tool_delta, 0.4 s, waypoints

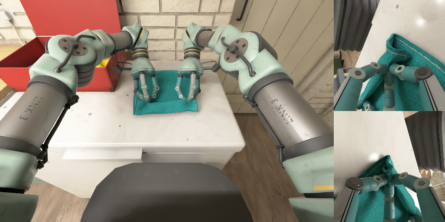R 80 371 387, -9 66 -75, -80 -49 -34, 4, tips 0 -10 144, 9 5 144, -8 5 142. L -72 369 384, 16 65 -74, -85 47 23, 1, tips 0 9 143, 8 -7 145, -5 -3 142. Base. Head 0 48. Camera 401, 0 75 66, 100 0 0

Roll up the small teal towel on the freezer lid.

R498498500500499500510t500519488i476486480m523487483 L496502501500499500516t500482488i473518477m520512483 B500500500
